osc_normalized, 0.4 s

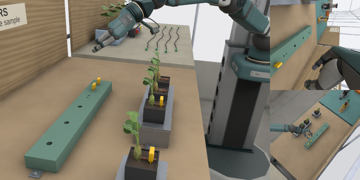R 572 -657 1002, -8 -74 -67, 99 -10 -1, 19, tips 15 23 124, 16 70 125, 6 44 74. Base. Camera 1291 -438 1199, -90 -12 -41, -16 99 5

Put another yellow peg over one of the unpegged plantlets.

[0.009, 0.002, -0.451, 0.000, 0.000, 0.000, 0.60, 0.000, 0.000, 0.000, 0.000, 0.000, 0.000, 0.000, 0.000, 0.000, 0.000, 0.000, 0.000]
